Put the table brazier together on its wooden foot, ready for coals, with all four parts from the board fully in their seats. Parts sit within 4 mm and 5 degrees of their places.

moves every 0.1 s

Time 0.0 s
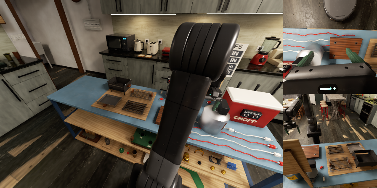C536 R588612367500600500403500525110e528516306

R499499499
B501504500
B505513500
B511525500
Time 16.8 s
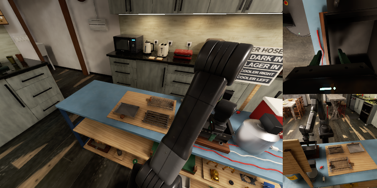C536 R605653349500600500536500593055e550526319

R499474499
R499461500
R496454501500499500500
R483457506500495500500
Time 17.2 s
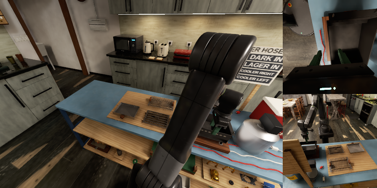C536 R603636349500600500534500594055e543521312

R469465511500490500500
R459477516499487500500
R453488518500486501500
R451496519500485501500
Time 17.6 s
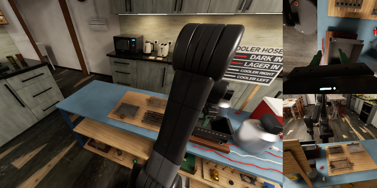C536 R585628357500600500515500599055e530517306

R451500519500484500500
R450504519500484500500
R450506519500484501500
R451506519500484501500
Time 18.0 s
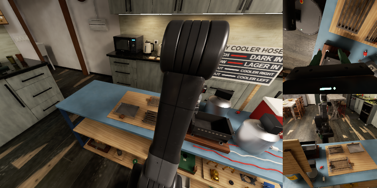C536 R564629365501600499490501600055e522515304

R451506519501485501500
R451507519501485501500
R451507519500484501500
R451507520500484501500
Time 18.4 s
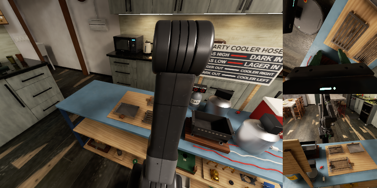C536 R542632374501600499467501594055e517515306

R451507520500485501500
R451507519501485501500
R451507519501484501500
R451507520500484500500
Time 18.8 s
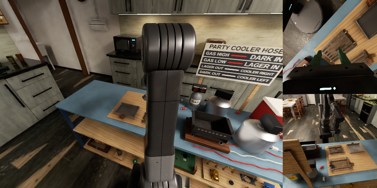C536 R521635382501600500446501584055e511517311

R451507520500485500500
R451507520500485501500
R451507519500484501500
R451507519501484501500
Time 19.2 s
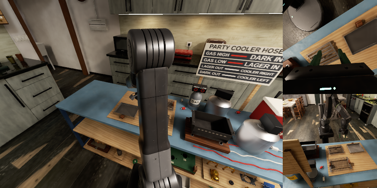C536 R499638391501600499427501569055e504519319

R451507519501485501500
R452508519500485501500
R452508520500484501500
R453509519500485501500
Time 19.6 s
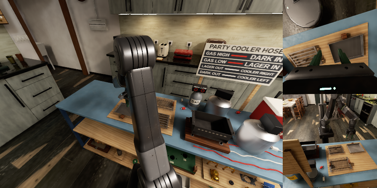C536 R478641399501600500413501550055e494524327

R456510517500486501500
R463510514500488501500
R471510511501490501500
R482510507501494501500
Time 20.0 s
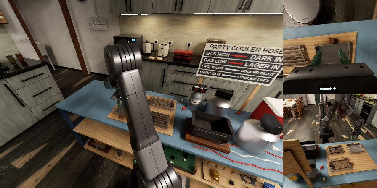C536 R463646405500600500406500534055e485531334

R491509503500497500500
R498505500500499500500
hold
R501499499
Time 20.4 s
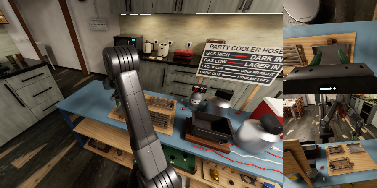C536 R461648406500600500406500533055e483532336

hold
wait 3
R502499498
hold
R502499498
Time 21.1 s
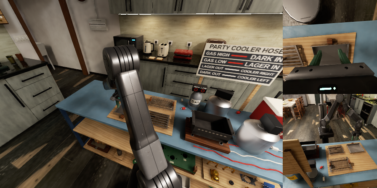C536 R462648406500600500406500533055e483532336

hold
hold
R500510496
R498522494
